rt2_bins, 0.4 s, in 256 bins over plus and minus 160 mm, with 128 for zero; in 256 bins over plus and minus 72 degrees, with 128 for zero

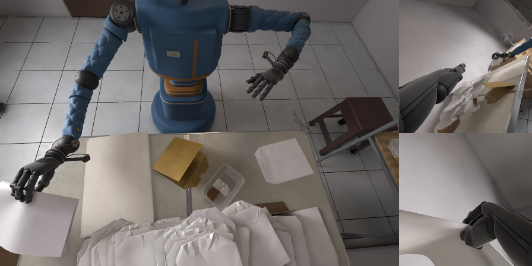R 839 -497 921, 96 -23 -18, 17 -6 98, 0, tips 18 43 121, 24 57 124, 6 59 124, -13 55 121. L 487 280 951, 48 -43 -77, -56 52 -64, 27, tips 57 -103 74, 33 -140 100, 6 -153 101, -22 -144 97. Camera 952 -17 1587, -43 9 -90, 7 100 6

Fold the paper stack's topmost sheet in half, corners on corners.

0 133 129 125 126 125 132 255 128 128 128 128 128 128 128 128 128 128 128 128 128 128 128 128 128 128 182 128 128 128 128 128 128 128 128 128 128 128 128
